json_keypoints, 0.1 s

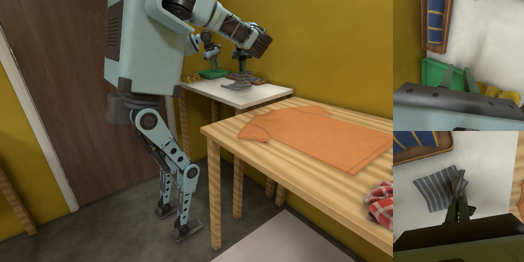R 496 -51 894, 0 -8 -100, -1 -100 8, 4. L 526 231 894, 34 0 -94, -94 2 -34, 25. Base. Camera -351 -909 1127, 46 77 -44, 84 -54 -6
{"right": {"points": [496.0, -41.7, 1014.1, 495.9, -39.2, 893.5, 495.7, -63.1, 895.4]}, "left": {"points": [485.0, 230.9, 1007.0, 504.5, 230.9, 886.5, 546.5, 230.1, 901.6]}, "base": [0.0, 0.0, 0.000]}

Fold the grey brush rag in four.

{"right": {"points": [495.5, -15.5, 1008.7, 495.6, -19.4, 888.3, 495.5, -39.2, 890.6]}, "left": {"points": [485.0, 231.1, 1006.7, 504.5, 230.9, 886.2, 546.5, 230.2, 901.3]}, "base": [0.1, 0.1, 0.000]}
